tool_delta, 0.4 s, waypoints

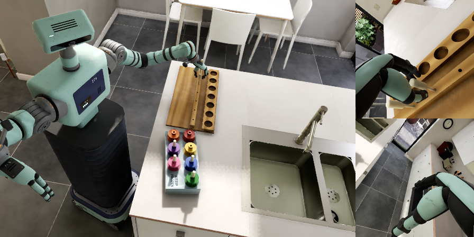R -318 657 290, 0 100 0, 89 0 -46, 81, tips 13 -10 103, 18 89 104, 3 90 105. L 213 1055 1198, 0 100 0, -100 0 10, 27, tips 12 -20 104, 20 -59 105, 6 -59 105. Base. Camera 1160, 6 77 63, 100 -8 0

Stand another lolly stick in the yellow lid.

R500500500500500500500 L500500507500500500497t500497500i500502500m500503500 B500500500
